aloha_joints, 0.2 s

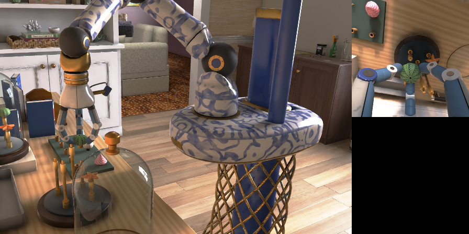R joints -132 -50 -114 107 -53 61 -33, 505 -5 184, 0 0 -100, 29 96 0, 34, tips 0 -25 146, 22 13 146, -22 12 146. Torso joints 585. Base. Camera 731 856 547, -49 -81 -33, -86 51 4
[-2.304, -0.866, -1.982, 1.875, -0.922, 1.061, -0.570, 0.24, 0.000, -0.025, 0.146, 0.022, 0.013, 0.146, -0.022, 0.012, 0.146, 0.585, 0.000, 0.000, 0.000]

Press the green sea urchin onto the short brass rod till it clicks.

[-2.321, -0.892, -2.013, 1.883, -0.956, 1.031, -0.551, 0.14, 0.000, -0.013, 0.142, 0.006, 0.003, 0.139, -0.006, 0.003, 0.139, 0.585, 0.000, 0.000, 0.000]
